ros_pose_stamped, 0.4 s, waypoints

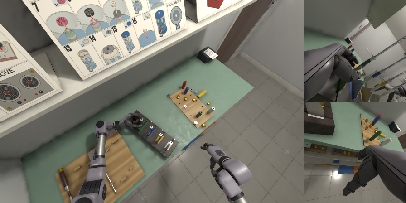R 195 -337 72, -21 0 -98, 98 4 -21, 96, tips 15 -12 123, 26 105 124, 5 106 125, -16 106 122, -40 102 103. L 433 37 136, -39 -92 1, -92 39 -3, 26, tips 15 -26 124, 22 -67 125, 5 -67 125, -11 -40 66, -27 -38 60. Base. Camera 222 -7 851, 44 -5 -90, -11 -99 0
right_pose: {position: {x: 0.1949, y: -0.3369, z: 0.0719}, orientation: {x: -0.691, y: -0.715, z: 0.071, w: 0.076}}
right_gripper: {position: 0.0960}
right_thumb: {thumb_x: 0.0150, thumb_y: -0.0120, thumb_z: 0.1231}
right_index: {index_x: 0.0259, index_y: 0.1054, index_z: 0.1244}
right_middle: {middle_x: 0.0050, middle_y: 0.1063, middle_z: 0.1253}
right_ring: {ring_x: -0.0161, ring_y: 0.1062, ring_z: 0.1217}
right_little: {little_x: -0.0397, little_y: 0.1020, little_z: 0.1032}
left_pose: {position: {x: 0.4328, y: 0.0375, z: 0.1364}, orientation: {x: 0.380, y: -0.593, z: 0.399, w: 0.588}}
left_gripper: {position: 0.0258}
left_thumb: {thumb_x: 0.0148, thumb_y: -0.0264, thumb_z: 0.1242}
left_index: {index_x: 0.0223, index_y: -0.0673, index_z: 0.1254}
left_middle: {middle_x: 0.0050, middle_y: -0.0671, middle_z: 0.1250}
left_ring: {ring_x: -0.0113, ring_y: -0.0402, ring_z: 0.0657}
left_little: {little_x: -0.0271, little_y: -0.0380, little_z: 0.0596}
base: {forward: 0.0000, left: 0.0000, turn_left: 0.000}

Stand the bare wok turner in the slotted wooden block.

right_pose: {position: {x: 0.1948, y: -0.3371, z: 0.0724}, orientation: {x: -0.691, y: -0.715, z: 0.071, w: 0.076}}
left_pose: {position: {x: 0.4361, y: 0.0673, z: 0.1564}, orientation: {x: 0.382, y: -0.594, z: 0.391, w: 0.591}}
left_gripper: {position: 0.0259}
left_thumb: {thumb_x: 0.0148, thumb_y: -0.0265, thumb_z: 0.1242}
left_index: {index_x: 0.0224, index_y: -0.0674, index_z: 0.1254}
left_middle: {middle_x: 0.0050, middle_y: -0.0667, middle_z: 0.1248}
left_ring: {ring_x: -0.0114, ring_y: -0.0404, ring_z: 0.0659}
left_little: {little_x: -0.0271, little_y: -0.0380, little_z: 0.0598}
